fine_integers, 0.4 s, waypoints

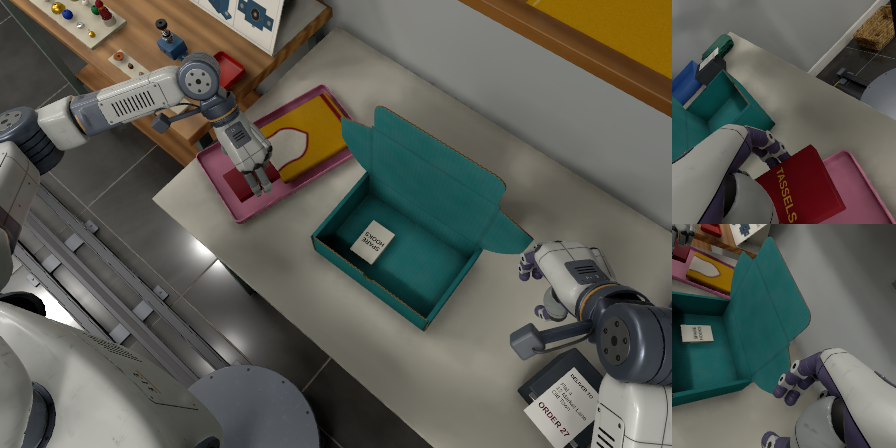R 500 -369 1097, 0 0 -100, 77 64 0, 35, tips 15 22 124, 24 71 126, 6 71 125, -10 40 66, -21 39 60. L 500 173 884, 1 0 -100, 32 95 1, 64, tips 15 -6 124, 24 -85 125, 7 -85 125, -10 -43 56, -22 -42 51. Base. Camera 224 -277 1760, 29 26 -92, 56 -83 -6
50029,-36923,109737,13288,28451,36,3463,1529,2151,12404,2374,7102,12581,616,7126,12534,-966,4037,6625,-2136,3869,5951,50032,17331,88415,5061,30937,89,6436,1508,-564,12436,2408,-8453,12536,661,-8546,12515,-1012,-4271,5602,-2203,-4190,5100,0,0,0

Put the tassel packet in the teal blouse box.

50034,-36945,109750,13287,28451,42,3477,1516,2104,12391,2370,7098,12582,613,7132,12530,-971,3973,6561,-2069,3923,5973,49266,6982,91619,799,30856,16,4958,1591,-2053,12451,2350,-7624,12515,638,-7831,12412,-1012,-4357,5564,-2152,-4194,5128,-3,0,2
